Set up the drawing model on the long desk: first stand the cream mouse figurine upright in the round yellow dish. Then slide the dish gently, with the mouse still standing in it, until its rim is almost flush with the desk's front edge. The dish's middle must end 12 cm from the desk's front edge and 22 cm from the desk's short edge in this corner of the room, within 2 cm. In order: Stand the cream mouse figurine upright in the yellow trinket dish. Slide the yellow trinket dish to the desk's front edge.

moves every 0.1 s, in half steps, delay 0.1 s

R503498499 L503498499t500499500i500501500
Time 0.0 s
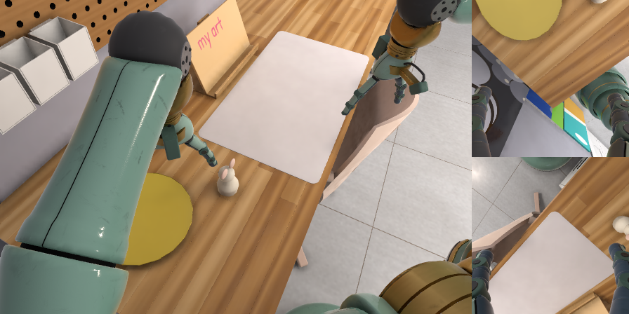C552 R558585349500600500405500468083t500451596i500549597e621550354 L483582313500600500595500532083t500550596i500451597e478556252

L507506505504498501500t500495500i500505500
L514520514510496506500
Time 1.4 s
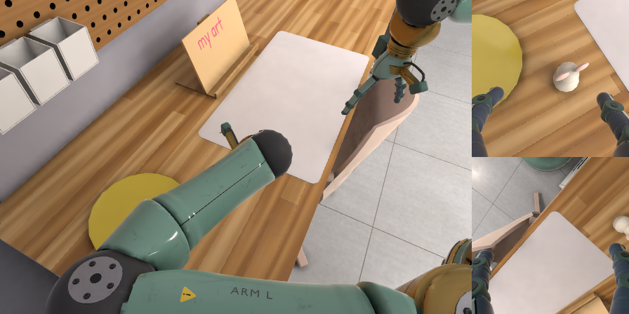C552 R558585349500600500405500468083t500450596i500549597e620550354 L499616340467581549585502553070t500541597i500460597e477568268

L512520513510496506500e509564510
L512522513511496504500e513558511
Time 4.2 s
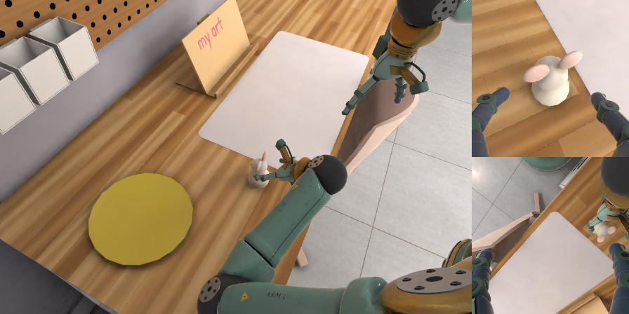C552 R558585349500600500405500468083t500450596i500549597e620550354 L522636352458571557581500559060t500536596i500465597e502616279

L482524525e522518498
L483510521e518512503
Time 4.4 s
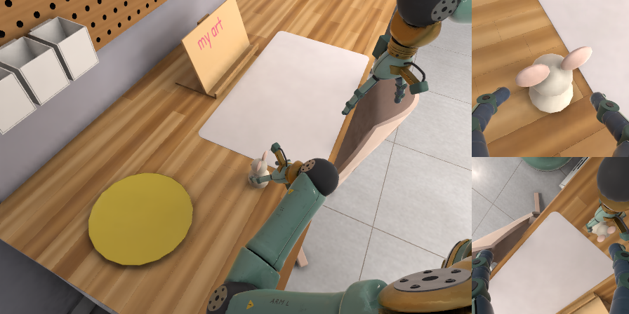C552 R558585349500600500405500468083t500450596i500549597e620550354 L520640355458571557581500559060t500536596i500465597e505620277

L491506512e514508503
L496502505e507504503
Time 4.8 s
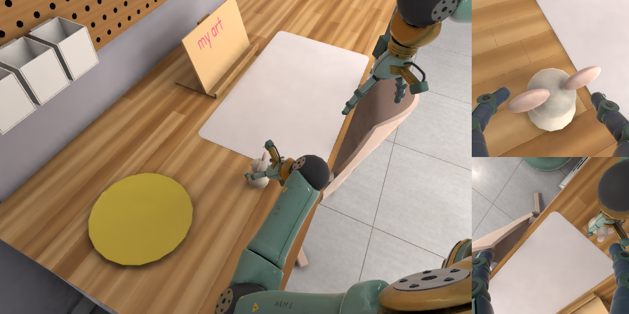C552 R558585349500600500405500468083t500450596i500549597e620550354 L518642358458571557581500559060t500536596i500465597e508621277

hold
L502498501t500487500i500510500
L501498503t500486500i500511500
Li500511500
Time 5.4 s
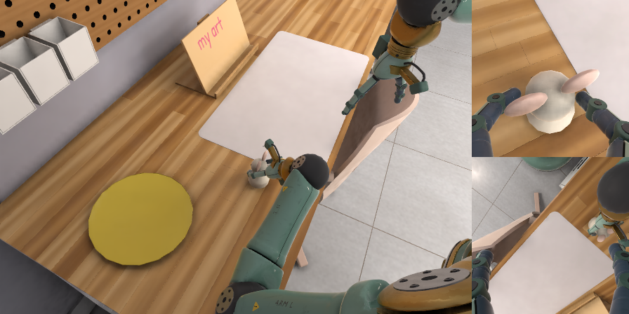C552 R558585349500600500405500468083t500450596i500549597e620550354 L518642358458571557581500559038t500523596i500474597e508621278

L501496498t500495500i500500499
L501488498t500494499i500506498
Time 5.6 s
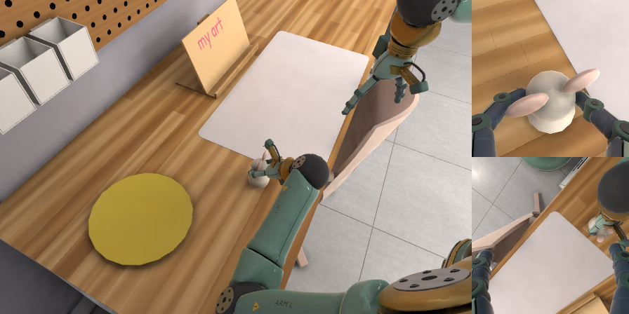C552 R558585349500600500405500468083t500450596i500549597e620550354 L518642358458571557581500559034t500523596i500478597e508621278

L501476498500496500500t500488497i500513496
L499460497500492500500t500486495i500523492
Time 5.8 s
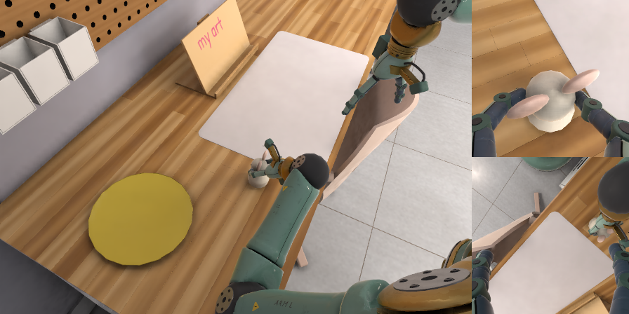C552 R558585349500600500405500468083t500450596i500549597e620550354 L518641358459571557581500558034t500522597i500477597e508621278

L493450495500490500500
L463458484500488500500t500486495i500523492
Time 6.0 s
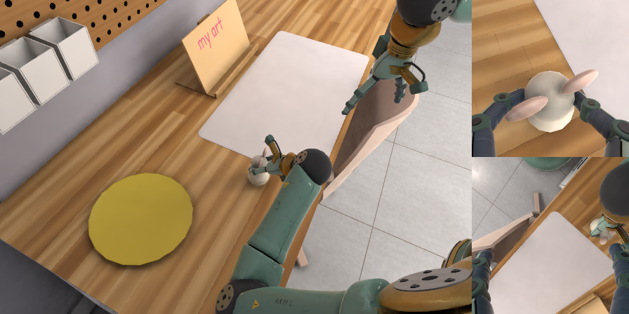C552 R558585349500600500405500468083t500450596i500549597e620550354 L518637358457571556579500561031t500520596i500478597e508621279

L432472470500484500500i500522493e464480476
L416484462500482500500e459480463
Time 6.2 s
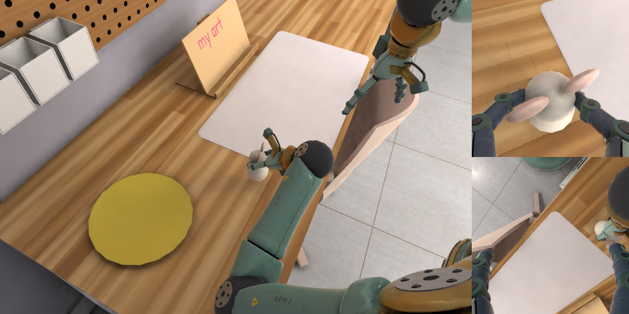C552 R558585349500600500405500468083t500450596i500549597e620550354 L515632357455571554577500564031t500521596i500479596e507620279

L414492463500484500500e476492457
L415496463500484500500
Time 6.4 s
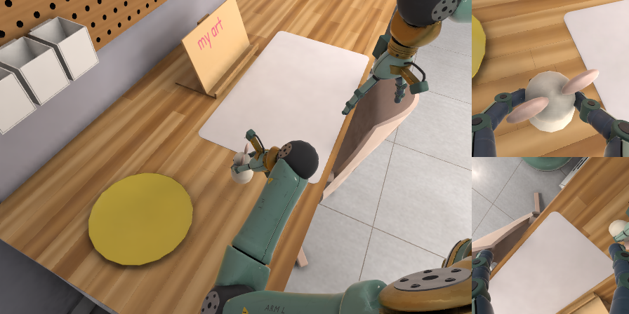C552 R558585349500600500405500468083t500450596i500549597e620550354 L505631353451571551572500569031t500520596i500479596e502618275

L416496462502482501500
L414498461501482503500
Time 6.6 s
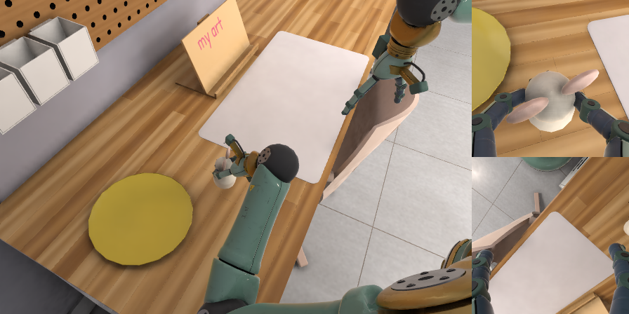C552 R558585349500600500405500468083t500450596i500549597e620550354 L496631349449571548568500573031t500520596i500479596e500617270

L414498463499484502500
L415498463500484500500e474474468
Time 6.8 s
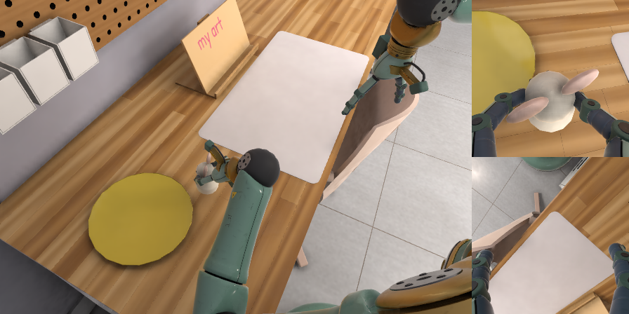C552 R558585349500600500405500468083t500450596i500549597e620550354 L486631345445570545563500578030t500520596i500479596e497615266

L415500463500484500500e475472471
L416502462500484500500e480474473
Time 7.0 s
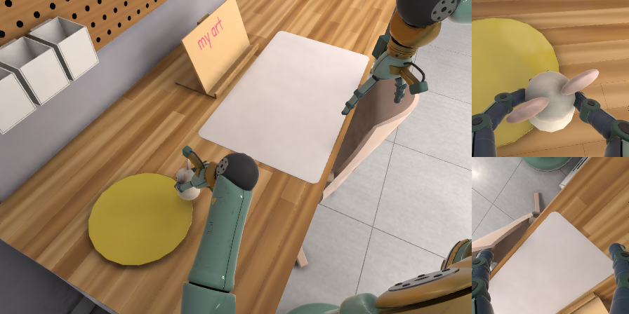C552 R558585349500600500405500468083t500450596i500549597e620550354 L477631342443571541559500581030t500520596i500479596e494612262

L418502462500484500500e484478479
L427506468500484500500e490486486
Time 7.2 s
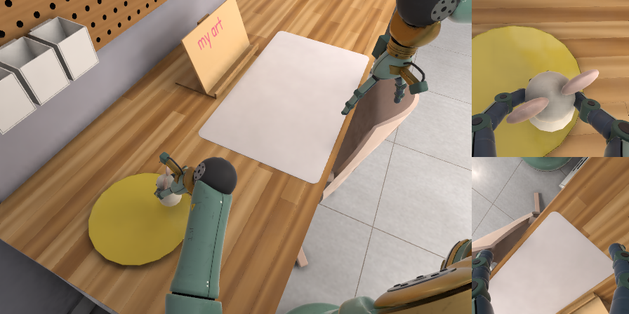C552 R558585349500600500405500468083t500450596i500549597e620550354 L467631338440571538554500584030t500520596i500479596e492609259

L442512473500486500500e495492492
L466518483500490500500e501502498
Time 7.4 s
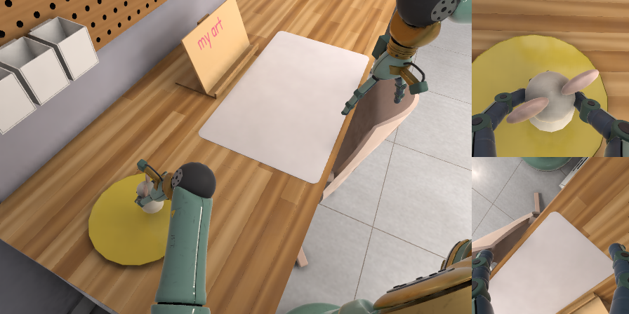C552 R558585349500600500405500468083t500450596i500549597e620550354 L459632334438571534548500587030t500520596i500479596e491608257

L486522492499494502500e511516504
L497514497e512516507
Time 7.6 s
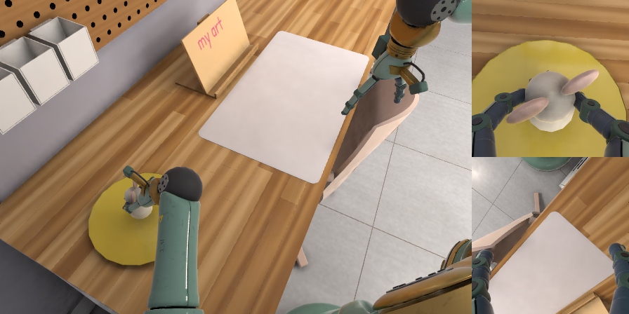C552 R558585349500600500405500468083t500450596i500549597e620550354 L454634332437571532545500589030t500520596i500479596e491607256

hold
hold
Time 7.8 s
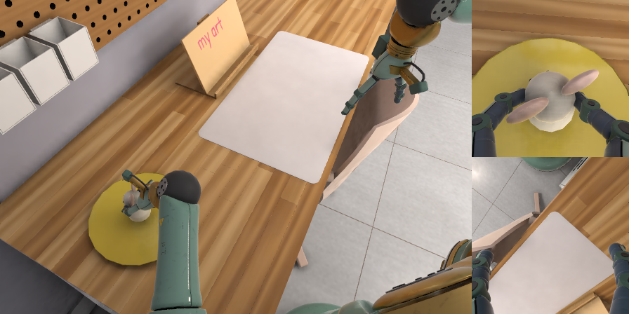C552 R558585349500600500405500468083t500450596i500549597e621550354 L454636332436571531544500590030t500520596i500479596e492609256

L503498499
L503500499
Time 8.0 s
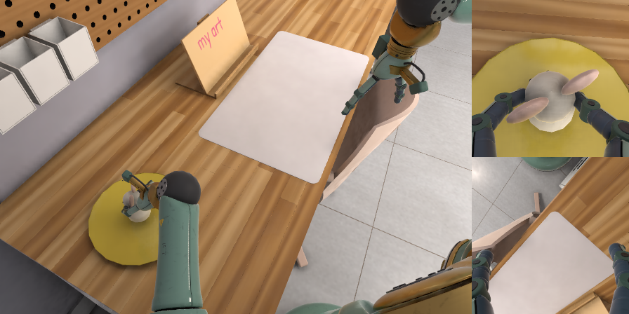C552 R558585349500600500405500468083t500450596i500549597e621550354 L454636332436571531544500590030t500520596i500479596e492609256

L503508499
L504516500
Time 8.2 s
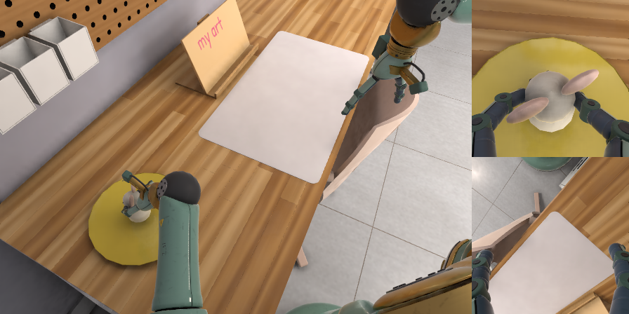C552 R558585349500600500405500468083t500450596i500549597e621550354 L453637332436571531544500590030t500520596i500479596e492609256

L504518500
L503516497
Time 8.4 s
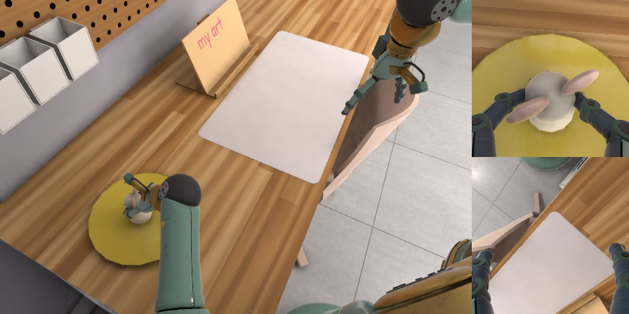C552 R558585349500600500405500468083t500450596i500549597e620550354 L454639332436571531544500590030t500520596i500479596e493610256

L503510497
L503506499
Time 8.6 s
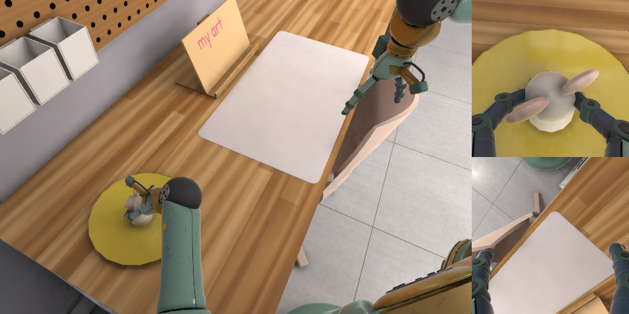C552 R558585349500600500405500468083t500450596i500549597e620550354 L454641332436571531544501590030t500520596i500479596e494611256

hold
hold
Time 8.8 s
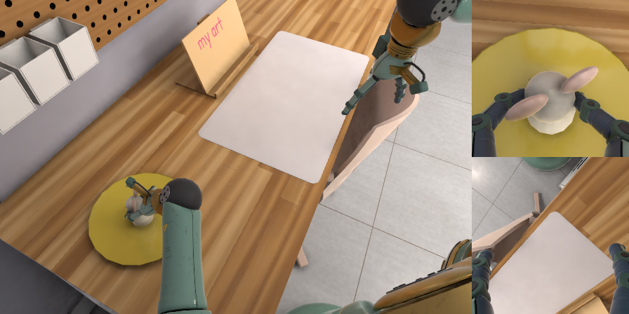C552 R558585349500600500405500468083t500450596i500549597e620550354 L454641332436570531544500590030t500520596i500479596e494611256

R503500499
hold
Lt500489497i500517495
Lt500496499i500506499
L503498499t500501500i500499500
Lt500503500i500497500
L505498498t500505500i500496500
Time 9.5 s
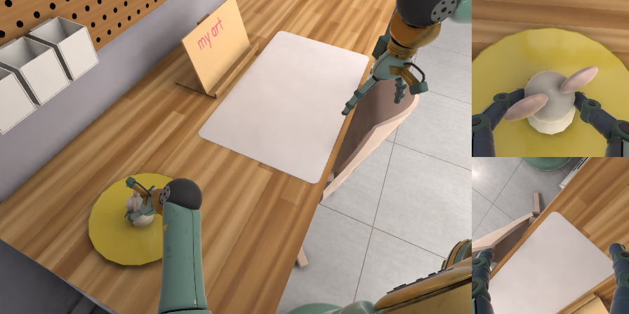C552 R558585349500600500405500468083t500450596i500549597e620550354 L454641332436570531544500590033t500521596i500478597e494611257

L515498493t500514500i500488500e510510497
L528498487t500511500e523522491
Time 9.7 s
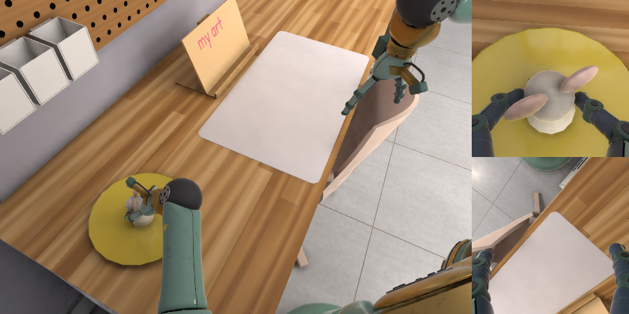C552 R558585349500600500405500468083t500450596i500549597e620550354 L454641332436571531544501590037t500523596i500476597e494611256

L544502480t500507500i500493500e535534486
L552510477e539534481
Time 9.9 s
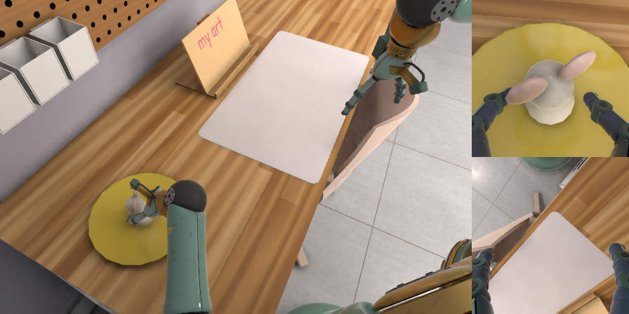C552 R558585349500600500405500468083t500450596i500549597e621550354 L457641331436571531544500590053t500532596i500468597e496613255

L542528480
L527544487e533526491
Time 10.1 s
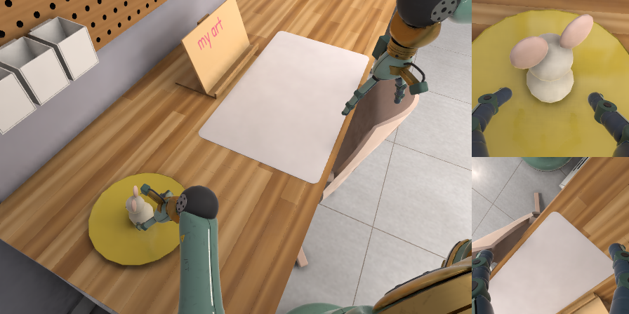C552 R558585349500600500405500468083t500450596i500549597e621550354 L462642328436571531544500590057t500534596i500466597e500617253

L513546494e535528503
L505538498e528520506
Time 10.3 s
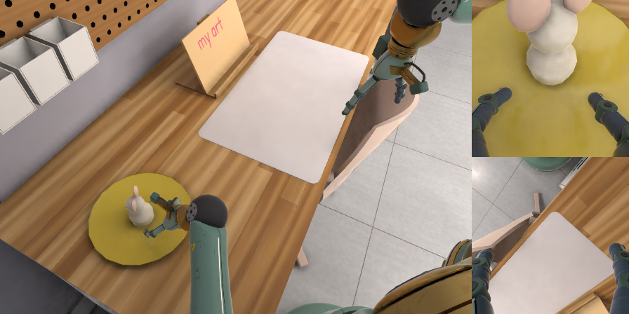C552 R558585349500600500405500468083t500450596i500549597e620550354 L465647327436571531544500590057t500534596i500466597e504620251

L503526499
L503518499
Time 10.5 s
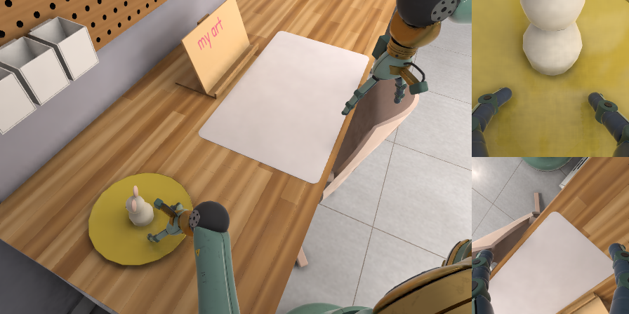C552 R558585349500600500405500468083t500450596i500549597e620550354 L465652327436571531544500590057t500534596i500466597e507622252

Lt500501501
L501508498501500498500
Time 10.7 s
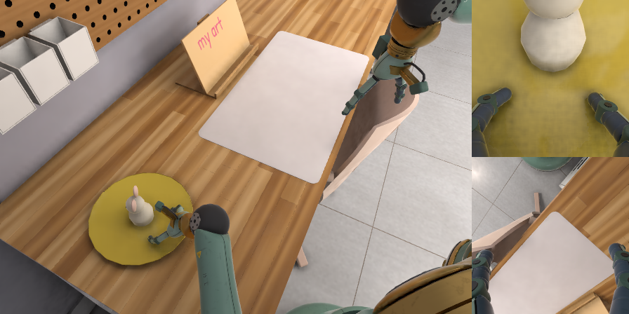C552 R558585349500600500405500468083t500450596i500549597e620550354 L465653327436570531544500590057t500534596i500466596e508622252

hold
hold
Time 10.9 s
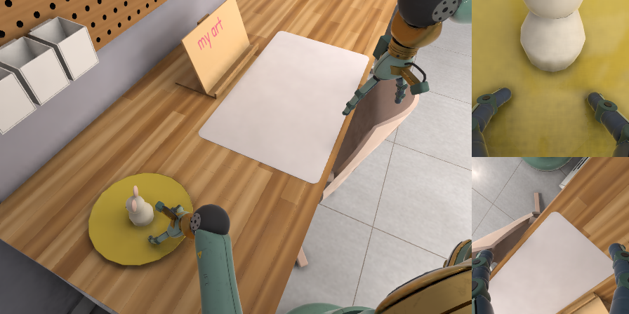C552 R558585349500600500405500468083t500450596i500549597e620550354 L465653327436570532544500590057t500534596i500466596e508623252

L505506498
L512506496t500502500
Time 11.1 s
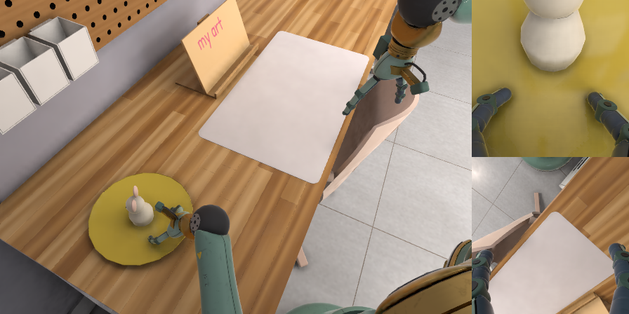C552 R558585349500600500405500468083t500450596i500549597e620550354 L465653327436570532544500590057t500534597i500466596e508623252

L522506493i500500501
L531506491
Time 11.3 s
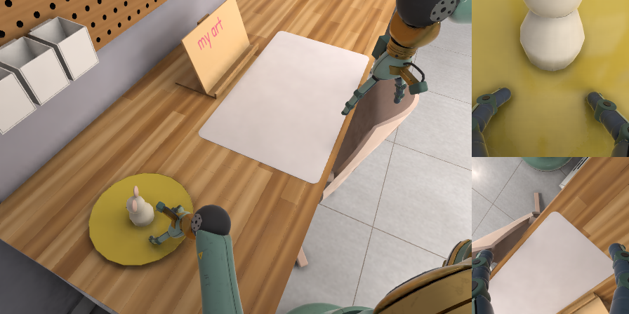C552 R558585349500600500405500468083t500450596i500549597e620550354 L466653327436570532544500590057t500534597i500466596e508623252

L539506487e525514490
L546506486e538520491
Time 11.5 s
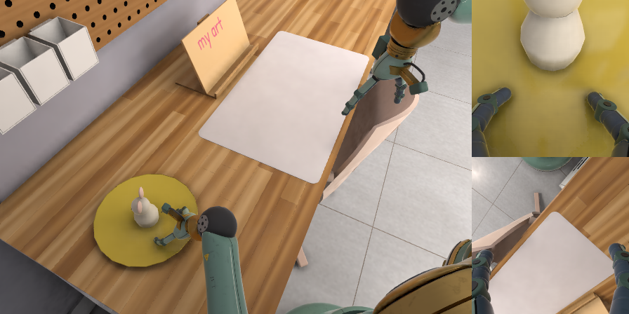C552 R558585349500600500405500468083t500450596i500549597e620550354 L469653326436570532544500590057t500534597i500466597e509623251

L555506485t500503499
L558506483
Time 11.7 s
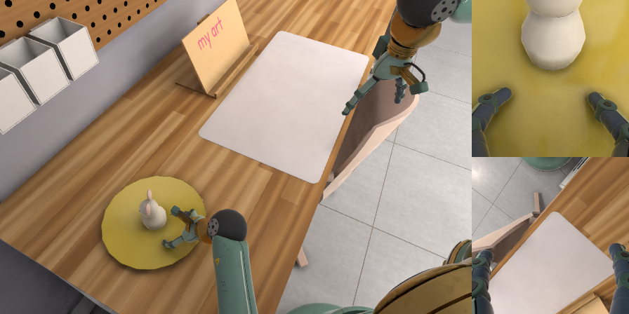C552 R558585349500600500405500468083t500450596i500549597e620550354 L474653325436570531544500590057t500534597i500466597e513625249

L560506484
L560506484
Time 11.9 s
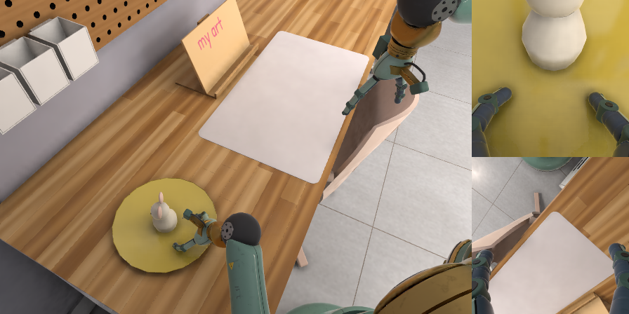C552 R558585349500600500405500468083t500450596i500549597e620550354 L480653323436570531544500590058t500535596i500466597e517627247

L562506483e544514487
L562506483t500503500e556516489
